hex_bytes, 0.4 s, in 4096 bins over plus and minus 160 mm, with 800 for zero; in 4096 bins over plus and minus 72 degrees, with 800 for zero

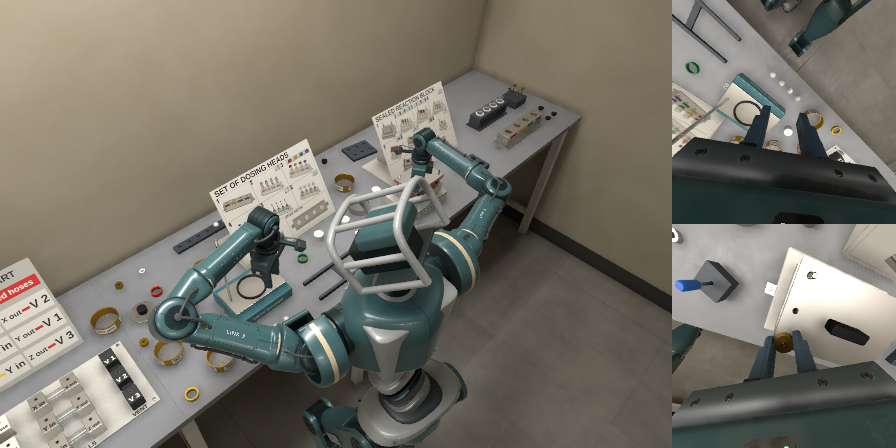R 295 1132 1327, 0 100 1, 23 -1 97, 24. L -169 1003 803, 0 100 1, -30 1 -96, 37. Base. Camera 2094, 0 71 71, 100 0 0

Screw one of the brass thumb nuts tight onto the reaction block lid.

80380480180B807D9FD51800800800800800800A94800800800
